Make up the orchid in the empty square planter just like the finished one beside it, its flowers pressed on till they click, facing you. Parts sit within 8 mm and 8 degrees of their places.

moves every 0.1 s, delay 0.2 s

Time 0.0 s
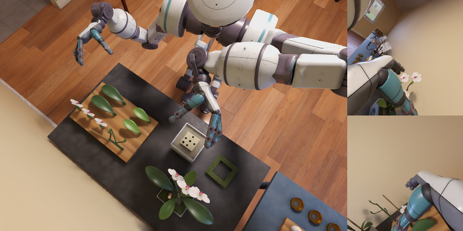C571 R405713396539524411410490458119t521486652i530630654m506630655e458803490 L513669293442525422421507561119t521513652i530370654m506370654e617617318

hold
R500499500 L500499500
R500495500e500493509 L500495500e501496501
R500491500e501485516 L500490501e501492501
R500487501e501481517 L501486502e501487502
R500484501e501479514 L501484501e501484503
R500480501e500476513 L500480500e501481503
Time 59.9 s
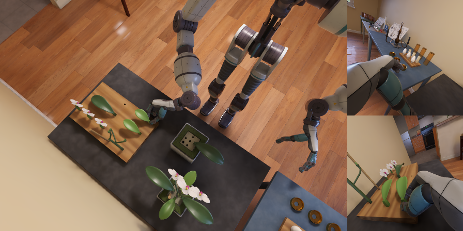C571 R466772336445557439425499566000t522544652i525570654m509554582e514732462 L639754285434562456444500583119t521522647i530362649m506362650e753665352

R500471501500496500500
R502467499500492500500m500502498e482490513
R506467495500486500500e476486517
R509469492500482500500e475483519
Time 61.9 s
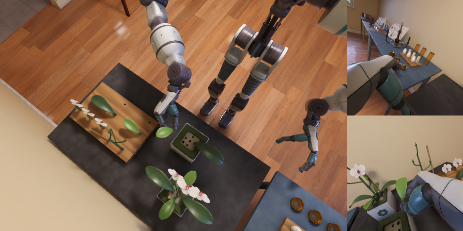C571 R497733311535559427409501458000t522544652i525569654m509556578e473700472 L638754285434562456444500583119t521522647i530362649m506362650e753665352

R523500478500481499500
R523504480501483499500
R519507482501485500500
R514512487500489500500
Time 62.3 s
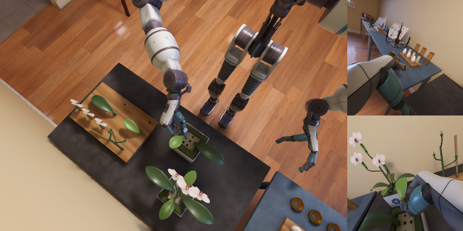C571 R508734303553559439424501435000t522544652i525569654m509556578e466694462 L638754285435562456444500583119t521522647i530362649m506362650e753665352

R506516493500493499500
R502514498
R499506500
hold
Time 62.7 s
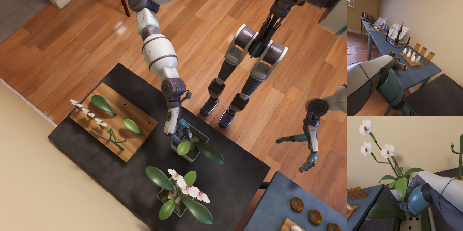C571 R512740299560559446432502427000t522544652i525569654m509556578e464693456 L638754285434562456444500583119t521522647i530362649m506362650e753665352

hold
hold
R500502499
R500504500499501499500
R500505500e504505502
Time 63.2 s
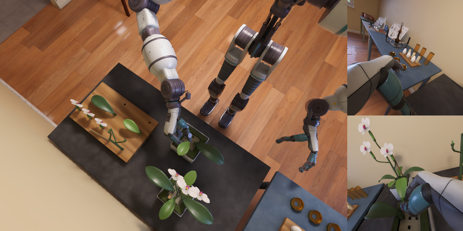C571 R512740299560559446432502427000t522544652i525569654m509556578e464693456 L638754285434562456444500583119t521522647i530362649m506362650e753665352

R500505500499501500500e502503501
R499504499
R500506500
R500505500
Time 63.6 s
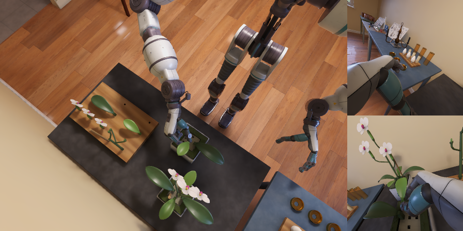C571 R512743299559558444431501428000t522544652i525569654m509556578e465695457 L639754285434562456444500583119t521522647i530362649m506362650e753665352

R500505500t503513496i502488496
R500506500
R500505500
R501505500
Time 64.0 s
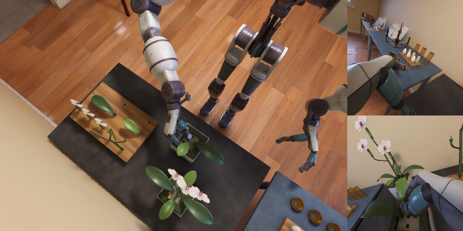C571 R512745299559558444431501428000t522544652i525569654m509556578e466696457 L638754285434562456444500583119t521522647i530362649m506362650e753665352

R500505500
R500505500
R500505500
R500505500
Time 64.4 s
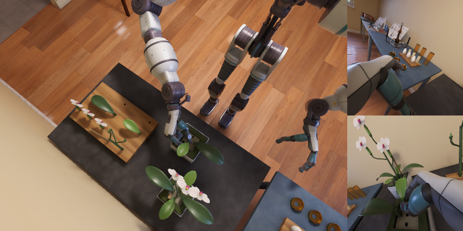C571 R512747299559558444431501428000t522544652i525569654m509556578e467697457 L638754285434562456444500583119t521522647i530362649m506362650e753665352

R500505500
R500505500
R500506500
R500505500
